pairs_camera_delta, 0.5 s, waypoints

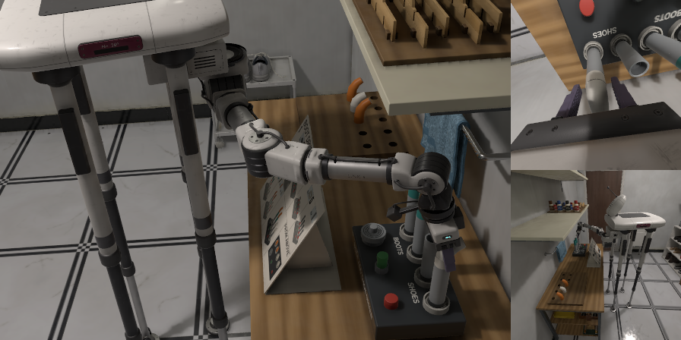R 400 179 1214, 31 77 56, -2 -58 81, 55. Base. Camera 1091, -7 -81 -58

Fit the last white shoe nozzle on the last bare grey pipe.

position x=-13 y=-44 z=-24 rotation rx=-0.2 ry=-0.3 rz=+0.3 grip=+2
